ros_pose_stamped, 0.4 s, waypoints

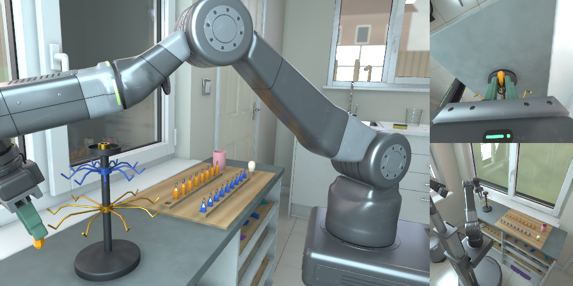R 601 376 126, -11 -32 -94, 95 -33 1, 16. Base. Camera 153 710 381, 35 -92 -19, -93 -36 3
pose: {position: {x: 0.6013, y: 0.3758, z: 0.1257}, orientation: {x: 0.802, y: 0.571, z: -0.139, w: 0.102}}
gripper: {position: 0.0163}
base: {forward: 0.0000, left: 0.0000, turn_left: 0.000}

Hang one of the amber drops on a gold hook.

pose: {position: {x: 0.5989, y: 0.3735, z: 0.1227}, orientation: {x: 0.803, y: 0.571, z: -0.139, w: 0.102}}
gripper: {position: 0.0000}
base: {forward: 0.0000, left: 0.0001, turn_left: 0.000}
